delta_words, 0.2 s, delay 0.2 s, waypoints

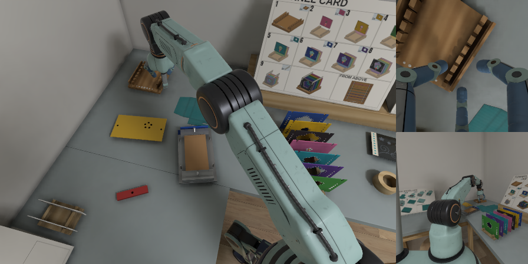R -138 589 653, -9 96 26, 96 15 -21, 49, tips 0 -32 147, 28 16 146, -28 16 146. Base. Camera 638, 0 83 56, 100 0 0

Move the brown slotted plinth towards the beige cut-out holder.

R down 15 open 1t500500500i499500500m501500500 B501500500
